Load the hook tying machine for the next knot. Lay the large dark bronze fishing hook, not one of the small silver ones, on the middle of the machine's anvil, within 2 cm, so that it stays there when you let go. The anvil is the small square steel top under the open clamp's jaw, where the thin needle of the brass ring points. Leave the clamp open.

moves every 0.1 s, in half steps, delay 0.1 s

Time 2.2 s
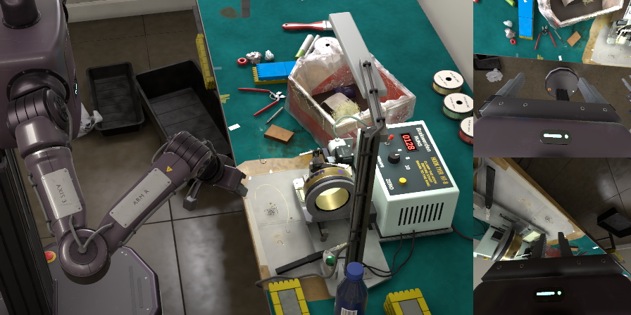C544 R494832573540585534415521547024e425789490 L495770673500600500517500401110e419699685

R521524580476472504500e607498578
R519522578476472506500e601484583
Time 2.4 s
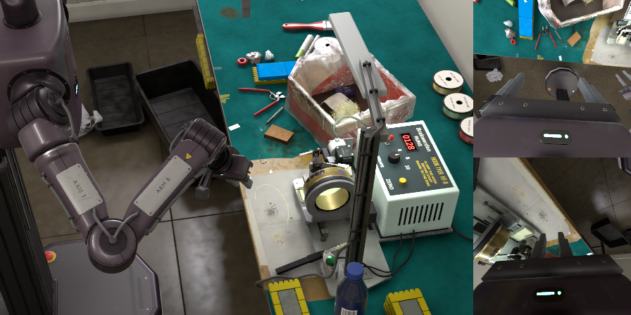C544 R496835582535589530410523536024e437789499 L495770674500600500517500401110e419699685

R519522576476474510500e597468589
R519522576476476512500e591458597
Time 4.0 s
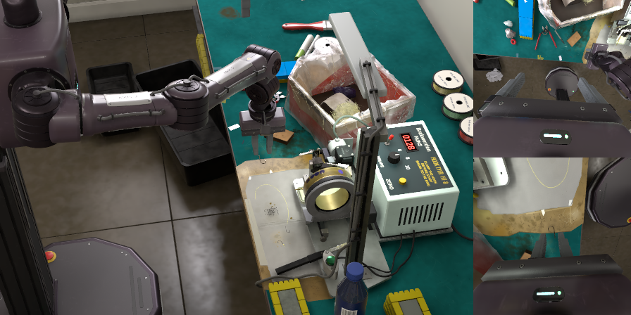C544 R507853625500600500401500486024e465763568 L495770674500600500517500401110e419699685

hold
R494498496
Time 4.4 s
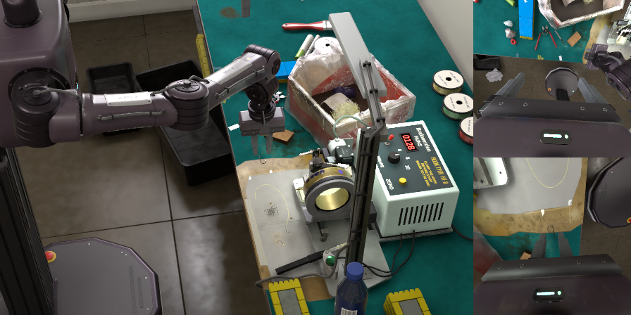C544 R507853624500600500401500486024e465763567 L495770674500600500517500401110e419699685

R498500496
R500512494500498500500
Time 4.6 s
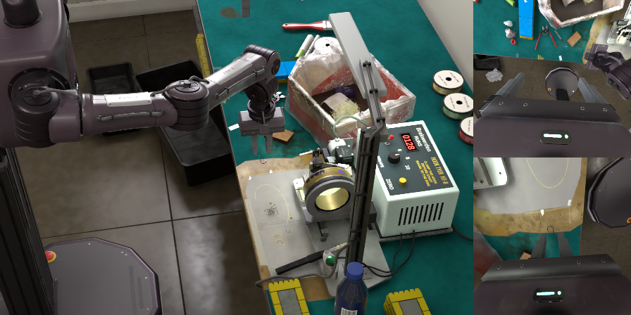C544 R507853624500600500401500486024e465764567 L495770674500600500517500401110e419699685

R502526492500496500500e496504516
R500528494e496504520
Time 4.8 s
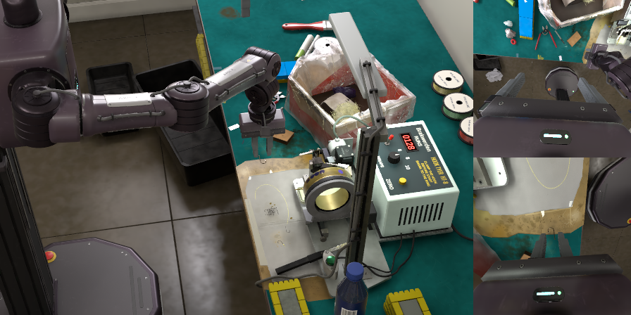C544 R507857624500600500401500484024e464764568 L495770674500600500517500401110e419699685

R500522498500498500500
R498520498
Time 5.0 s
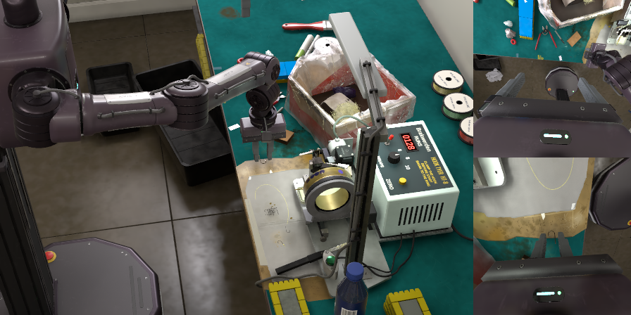C544 R508859624500600500401500483024e464765569 L495770674500600500517500401110e419699685

R496518496
hold
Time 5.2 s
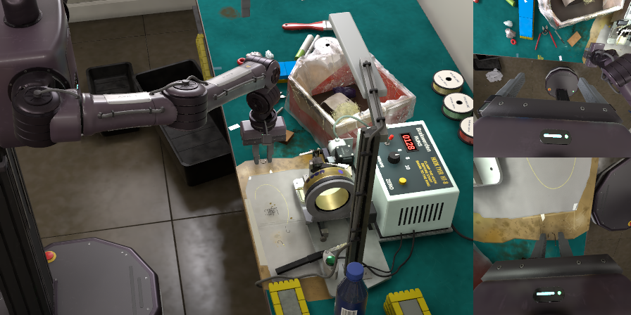C544 R508861624500600500401500483023e464766570 L495770674500600500517500401110e419699685

R496508496500500500491
hold
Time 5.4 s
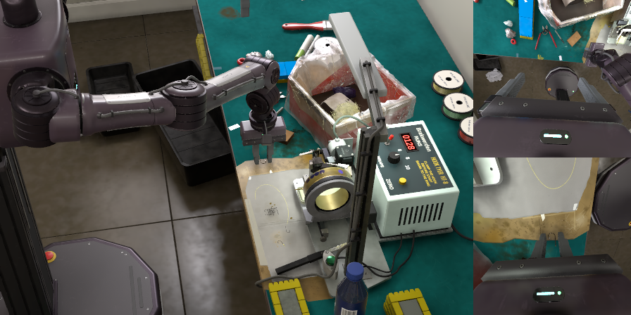C544 R508861624500600500401500483023e464766570 L495770674500600500517500401110e419699685

hold
hold
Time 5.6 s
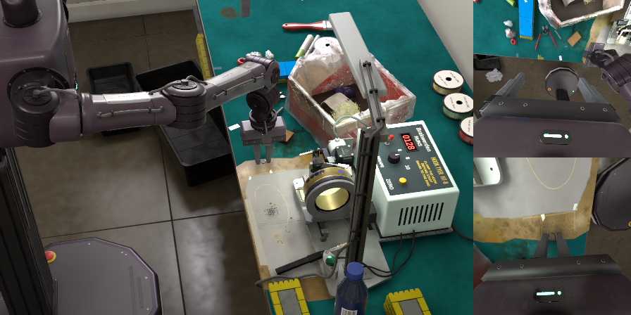C544 R508861624500600500401500483015e464766570 L495770674500600500517500401110e419699685

R498502496500500500497
R496492498
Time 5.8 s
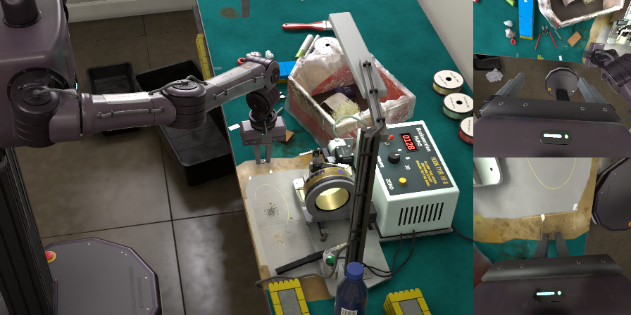C544 R508861624500600500401500483015e464766570 L495770674500600500517500401110e419699685

R496478498
R496462498500500500493e504474500
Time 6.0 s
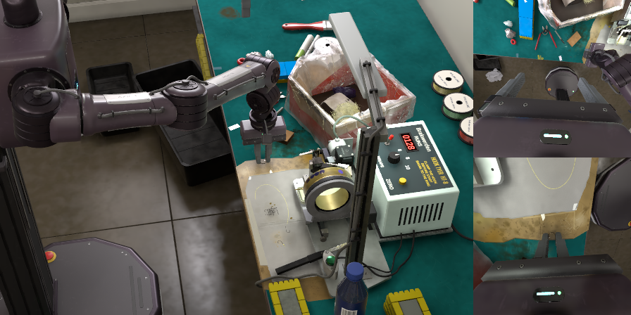C544 R508859624500600500401500483012e464765569 L495770674500600500517500401110e419699685

R498466496e502474500
R498482496500500500510e498486504
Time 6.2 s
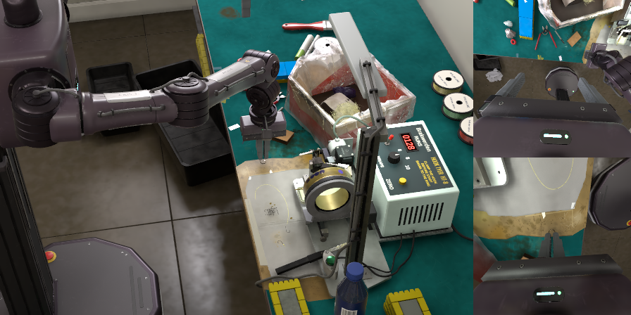C544 R508855624500600500401500483004e465761568 L495770674500600500517500401110e419699685

hold
hold
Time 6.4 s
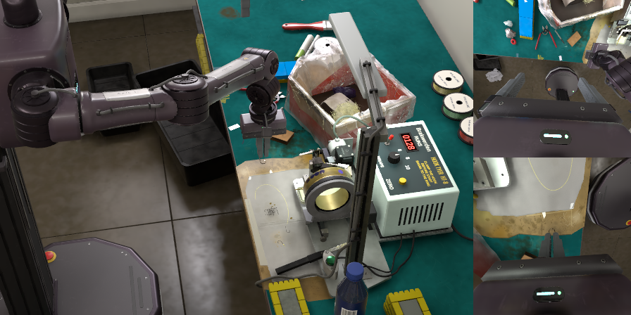C544 R508854623500600500401500483004e465760568 L495770674500600500517500401110e419699685

R498498498
hold
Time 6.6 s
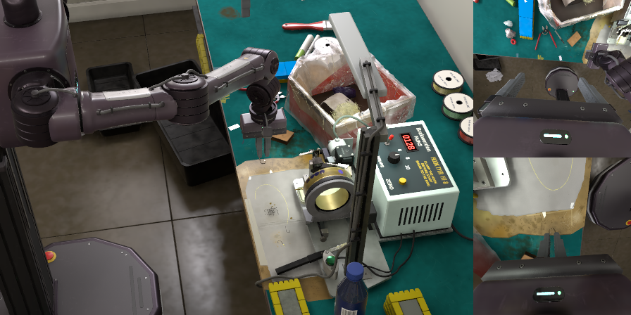C544 R508854624500600500401500483014e465760569 L495770674500600500517500401110e419699685

R496498498500500500510
hold
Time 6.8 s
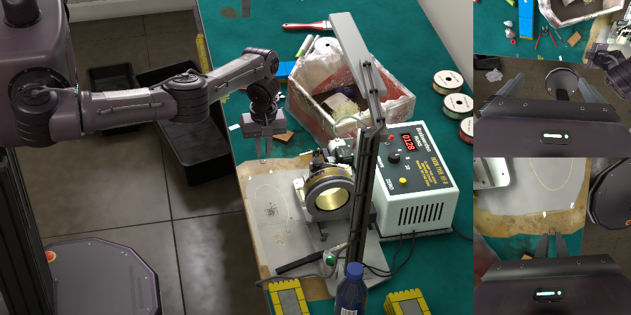C544 R508854624500600500401500483024e465760569 L495770674500600500517500401110e419699685

hold
R498508496
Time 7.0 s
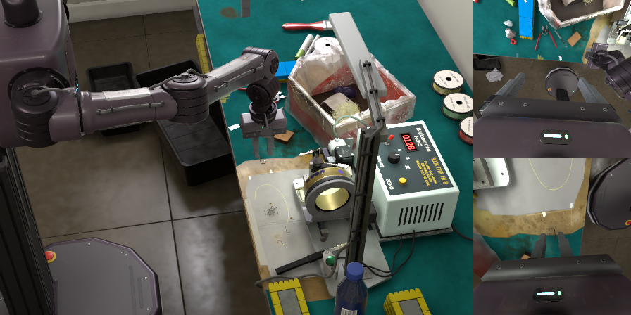C544 R508854624500600500401499483024e465760569 L495770674500600500517500401110e419699685

R498520498
R498524498500502498500
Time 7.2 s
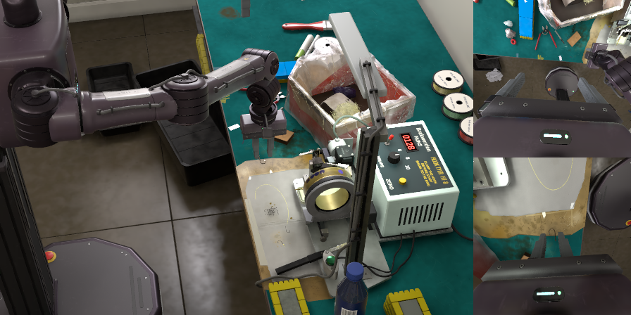C544 R508857624499600500401499483024e464762569 L495770674500600500517500401110e419699685

R496520498
R496518498
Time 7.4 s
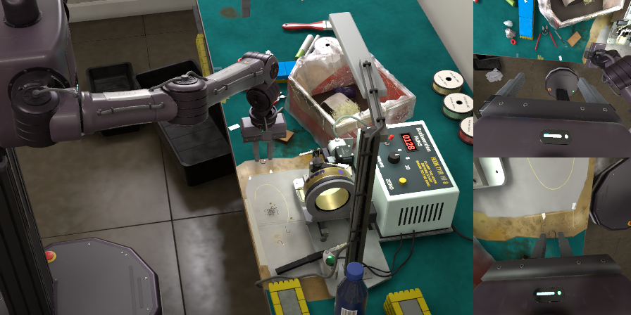C544 R508859624500600499401500484024e464763570 L495770674500600500517500401110e419699685

R498516498502500500500
R498510498
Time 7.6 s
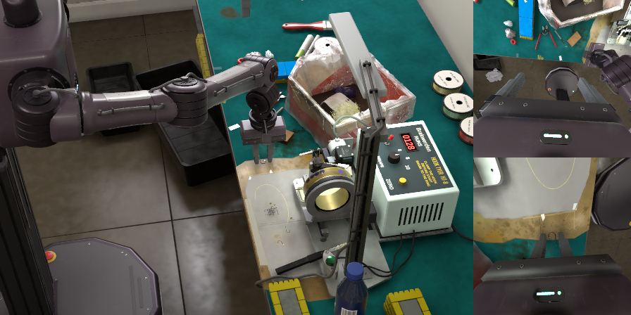C544 R508861624500600500401500484024e464764570 L495770674500600500517500401110e419699685

R496508498500500500489
hold
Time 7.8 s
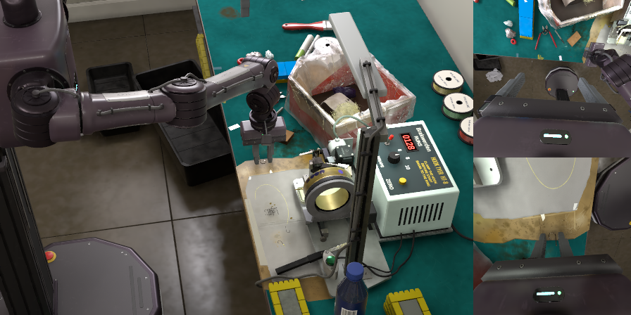C544 R508861624500600500401500484024e464764571 L495770674500600500517500401110e419699685

hold
hold
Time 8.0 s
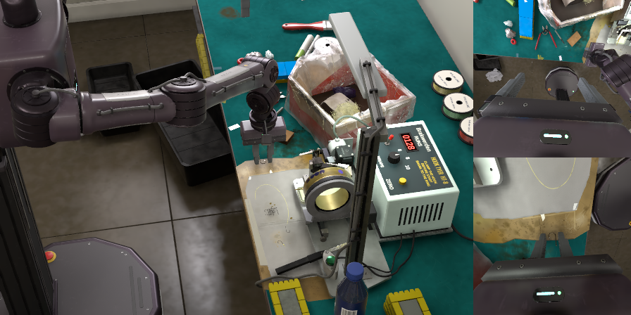C544 R508861624500600500401500484018e464764571 L495770674500600500517500401110e419699685

L498498498
R496508496
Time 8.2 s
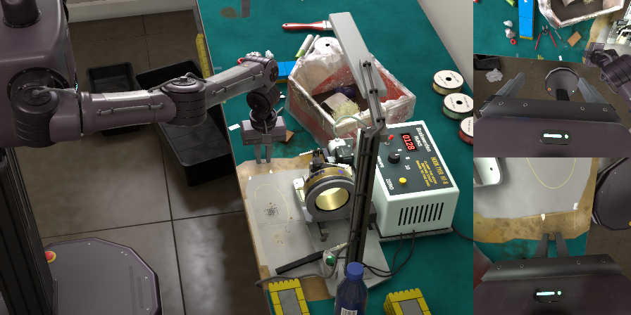C544 R508861624500600500401500484015e464764571 L495770674500600500517500401110e419699685

hold
R496504496
R496500496
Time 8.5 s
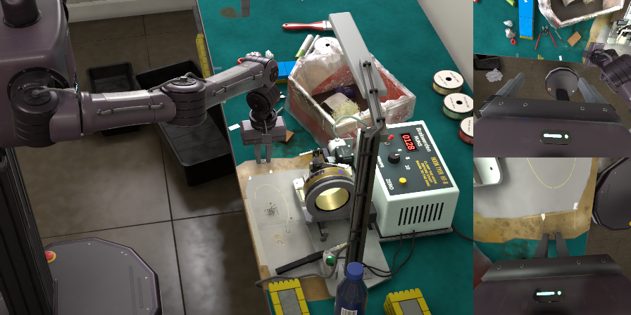C544 R508861624500600500401500484015e464764571 L495770674500600500517500401110e419699685

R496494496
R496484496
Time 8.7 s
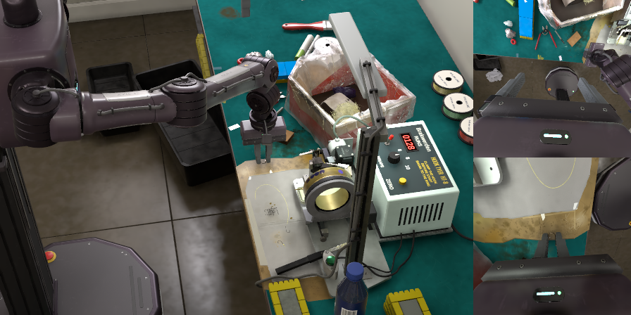C544 R508860624500600500401500484015e464764570 L495770674500600500517500401110e419699685

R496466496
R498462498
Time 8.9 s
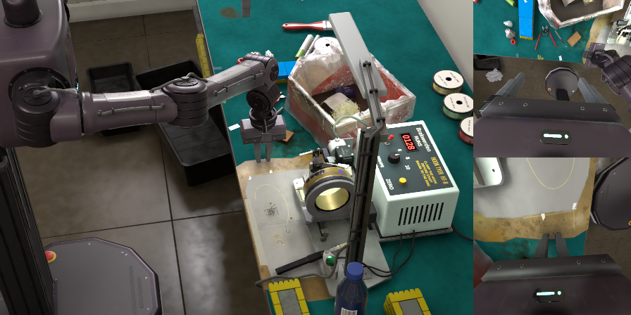C544 R508857624500600500401500484015e464762569 L495770674500600500517500401110e419699685

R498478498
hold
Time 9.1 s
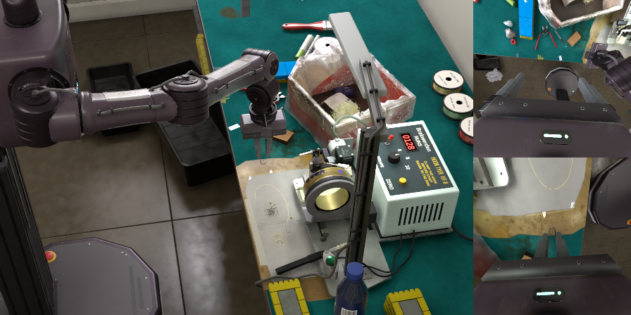C544 R508855624500600500401500484013e465761568 L495770674500600500517500401110e419699685

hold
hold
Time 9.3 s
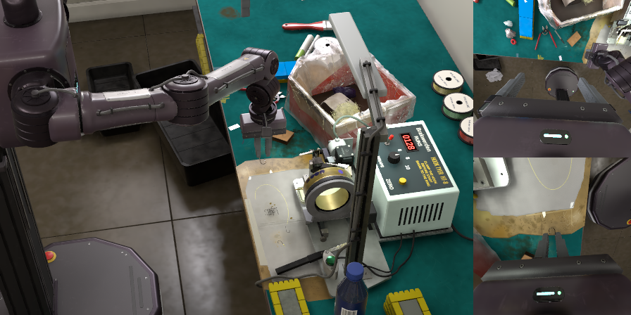C544 R508855624500600500401500484013e465761568 L495770674500600500517500401110e419699685

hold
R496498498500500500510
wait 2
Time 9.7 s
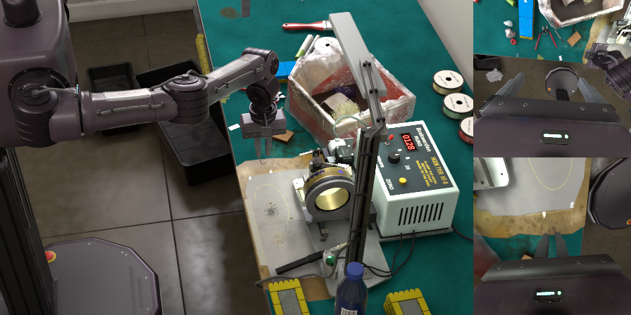C544 R508855624500600500401500484013e465761569 L495770674500600500517500401110e419699685

hold
hold
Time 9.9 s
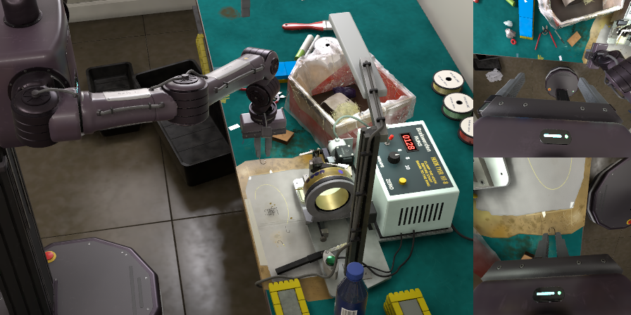C544 R508855624500600500401500484023e465761569 L495770674500600500517500401110e419699685

hold
R498500496
R498510496
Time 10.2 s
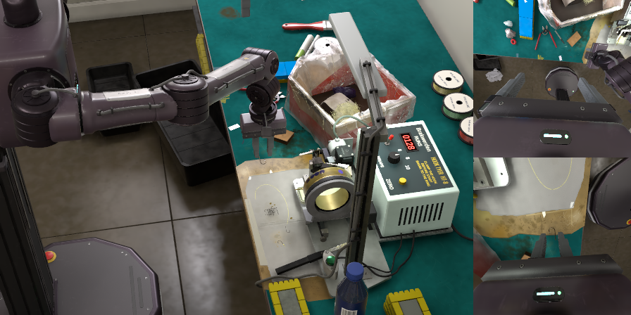C544 R508855624500600500401500484023e465761569 L495770674500600500517500401110e419699685

R498520496
R498522496
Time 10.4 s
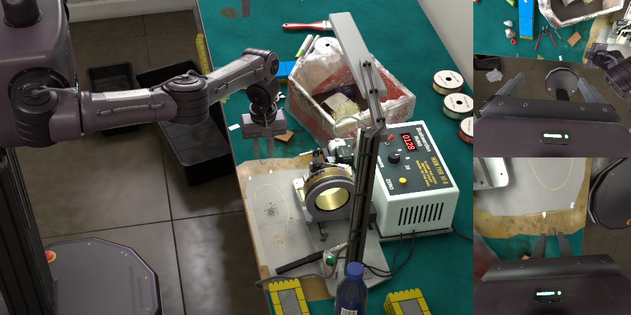C544 R508856624500600500401500484023e464762569 L495770674500600500517500401110e419699685

R498520498
R498516498
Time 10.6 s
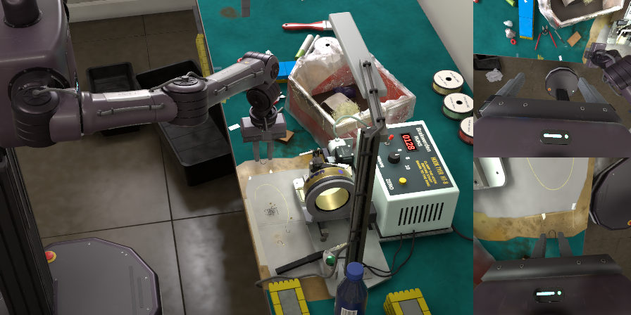C544 R508859623500600500401500484023e464764570 L495770674500600500517500401110e419699685

R496514498
R496510498
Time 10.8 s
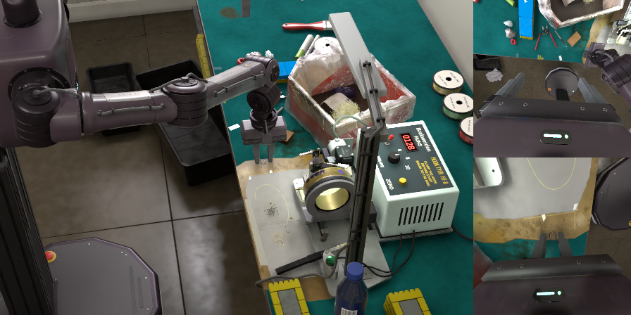C544 R508861623500600500401500484023e464764570 L495770674500600500517500401110e419699685

hold
hold
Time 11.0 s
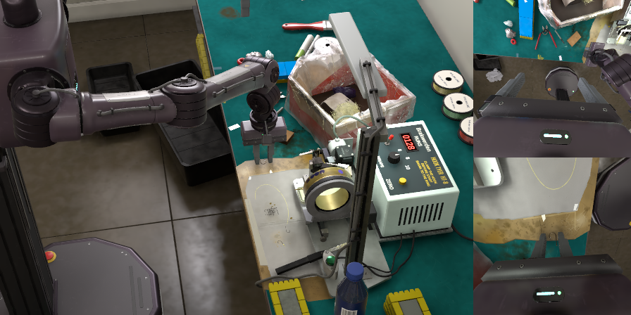C544 R508861623500600500401500484023e464765571 L495770674500600500517500401110e419699685

R496508496500500500490
hold
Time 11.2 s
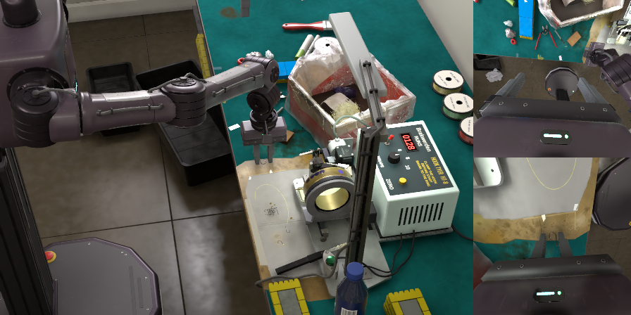C544 R508861623500600500401500484024e464765571 L495770674500600500517500401110e419699685

hold
hold
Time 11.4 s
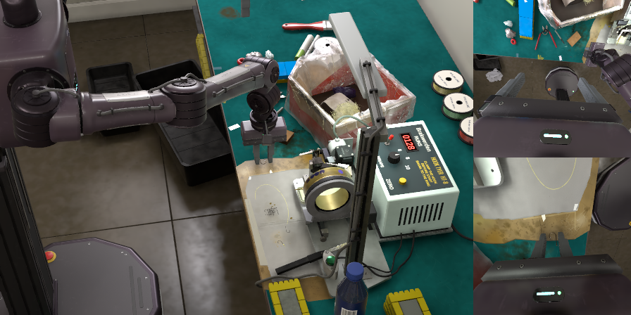C544 R508861623500600500401500484024e464765571 L495770674500600500517500401110e419699685

hold
hold
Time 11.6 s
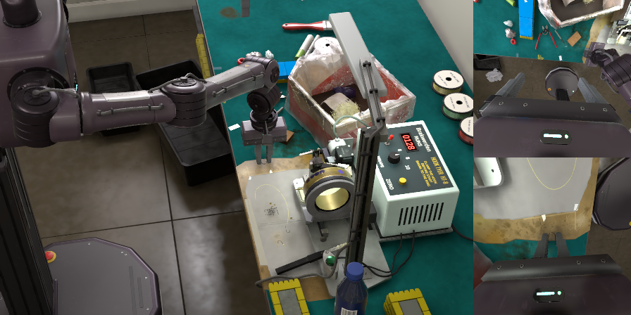C544 R508861624500600500401500484015e464765571 L495770674500600500517500401110e419699685

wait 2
R496506496
R496504496
R496502496
hold
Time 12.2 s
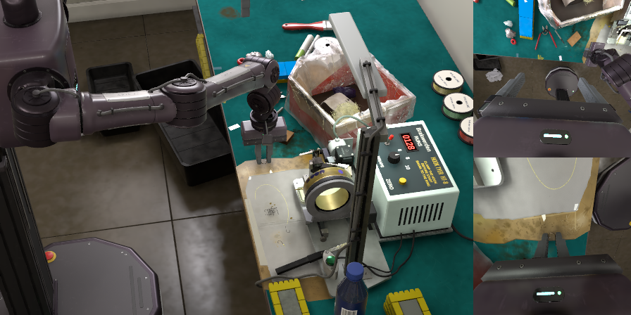C544 R508861624500600500401500484015e464764570 L495770674500600500517500401110e419699685

R496498498
R496496498
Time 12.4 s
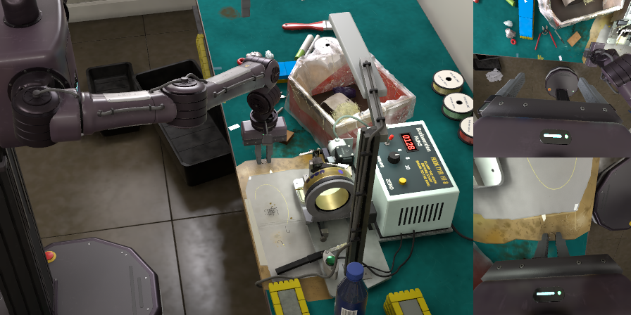C544 R508861624500600500401500484015e464764570 L495770674500600500517500401110e419699685

R496494498
R496492496
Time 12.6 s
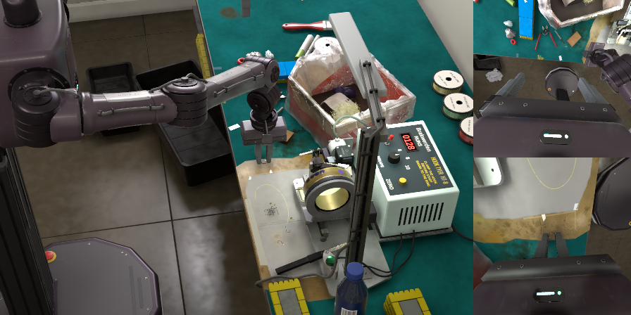C544 R508860624500600500401500484015e464764570 L495770674500600500517500401110e419699685

R496490496
R496488498
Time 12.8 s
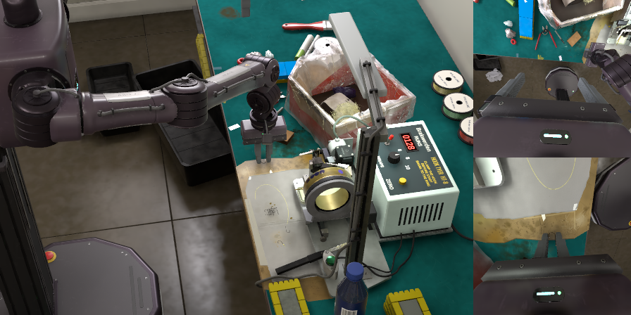C544 R508859623500600500401500484015e464764570 L495770674500600500517500401110e419699685

R498486498
R498488498
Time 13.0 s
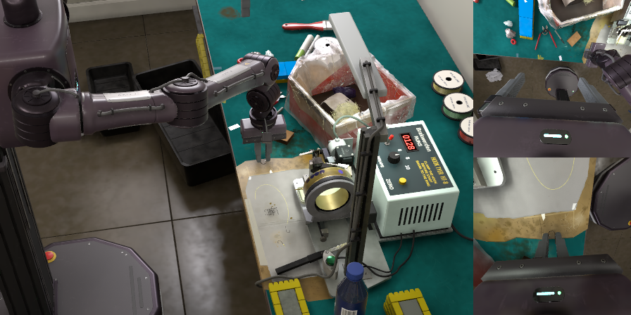C544 R508858624500600500401500484014e464763569 L495770674500600500517500401110e419699685

R498492496
hold
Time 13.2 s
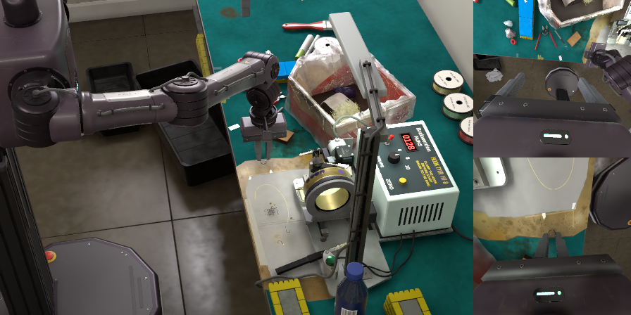C544 R508857624500600500401500484014e464763569 L495770674500600500517500401110e419699685

hold
R492500510
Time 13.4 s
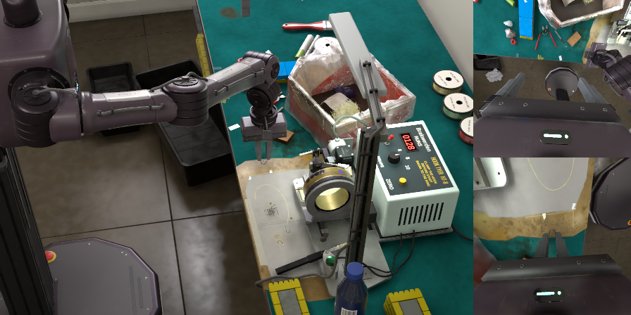C544 R508857623500600500401500484014e464763569 L495770674500600500517500401110e419699685

R486502522500498500500
R484504522
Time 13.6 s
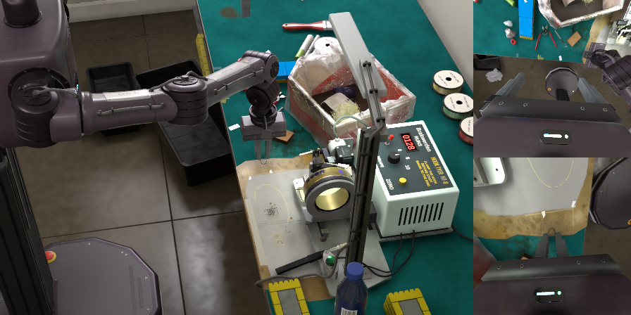C544 R507858626500600500401500484014e464763572 L495770674500600500517500401110e419699685

R486508516
R490510508
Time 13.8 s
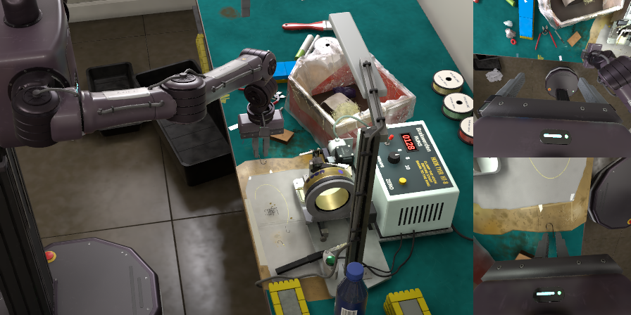C544 R506859628500600500401500483014e463764573 L495770674500600500517500401110e419699685

R494512502
R498512498
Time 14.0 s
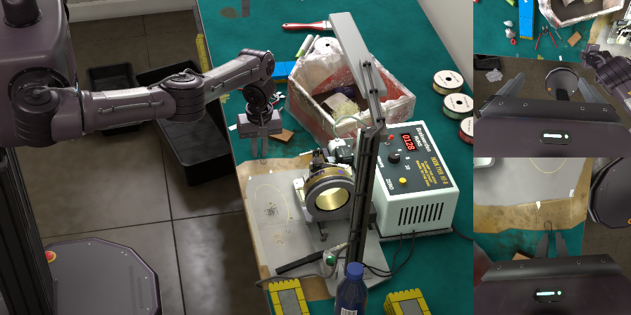C544 R505860629500600500401500483014e462765574 L495770674500600500517500401110e419699685

R498510498
R498508498
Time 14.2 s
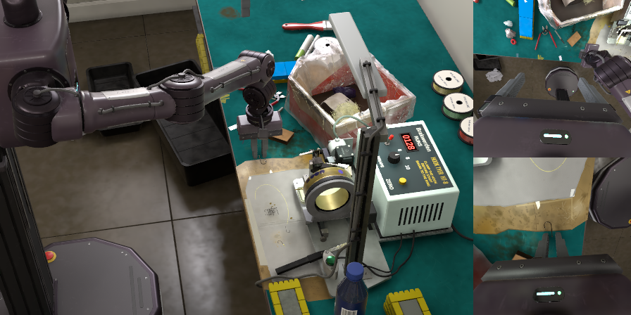C544 R505861629500600500401500483013e462765575 L495770674500600500517500401110e419699685

hold
R496508496500500500497
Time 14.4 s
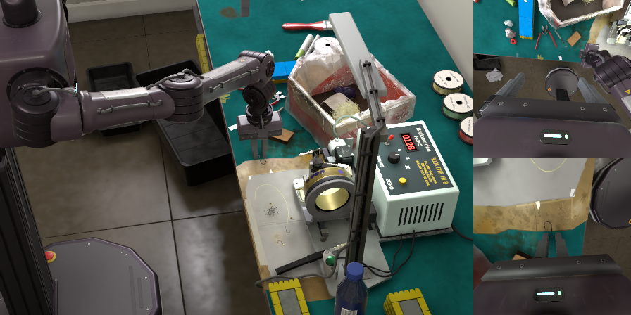C544 R505861629500600500401500483013e462765575 L495770674500600500517500401110e419699685

hold
R496508496500500500497
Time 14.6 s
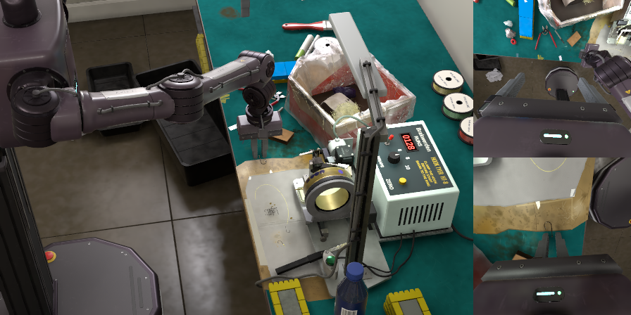C544 R506861629500600500401500483013e462765575 L495770674500600500517500401110e419699685

hold
hold
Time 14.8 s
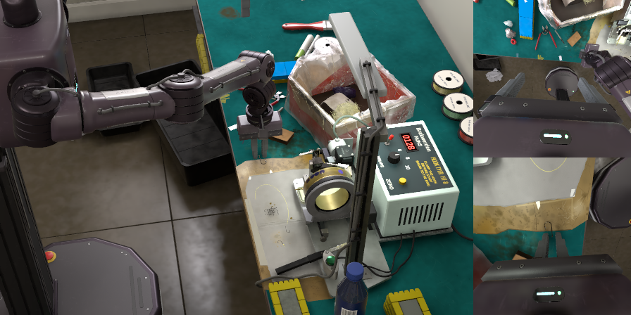C544 R505861629500600500401500483010e462765575 L495770674500600500517500401110e419699685

R498508498500500500497
hold
